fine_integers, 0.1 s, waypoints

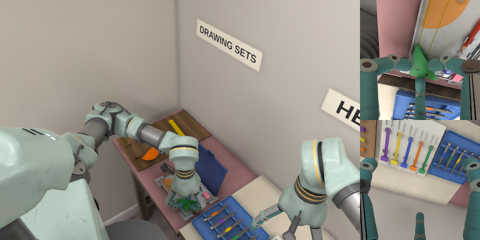R 482 9 895, 0 0 -100, 0 100 0, 142, tips 0 -82 147, 71 41 147, -71 41 147. L 347 271 694, -1 -12 -99, 56 82 -11, 29, tips 0 22 133, 20 -11 132, -19 -10 132. Base. Camera 139 -168 1505, 29 68 -67, 91 -41 -2
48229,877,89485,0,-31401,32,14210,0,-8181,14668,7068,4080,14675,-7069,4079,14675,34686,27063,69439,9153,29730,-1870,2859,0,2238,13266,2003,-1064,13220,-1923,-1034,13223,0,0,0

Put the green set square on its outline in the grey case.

48238,870,89477,-4,-31398,32,14210,0,-8180,14669,7068,4080,14675,-7068,4079,14675,34703,27072,68794,9150,29730,-1874,1393,0,1929,13126,1709,-787,13055,-1615,-852,13087,13,58,-2
